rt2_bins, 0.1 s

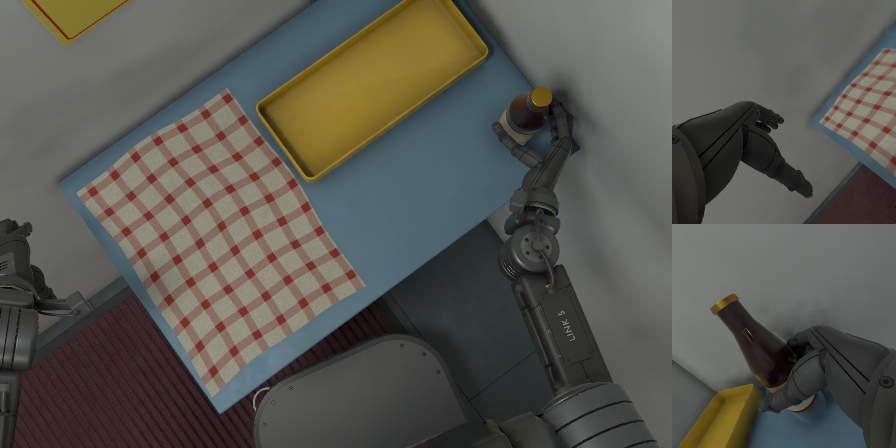R 432 -397 86, 96 5 -28, 5 -100 0, 70, tips 13 -2 104, 18 81 106, 3 80 105, -10 81 102, -24 82 89. L 495 279 175, 0 0 -100, -100 0 0, 81, tips 13 10 103, 18 -89 104, 3 -90 105, -11 -90 102, -24 -88 86. Base. Camera 257 -40 1296, 12 -4 -99, -40 -92 -1

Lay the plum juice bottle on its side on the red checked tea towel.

0 128 128 128 128 128 128 52 128 133 128 128 125 128 128 124 128 128 123 128 128 126 129 128 128 128 128 128 128 0 128 128 128 128 128 128 128 128 128 128 128 128 128 128 128 128 128 128
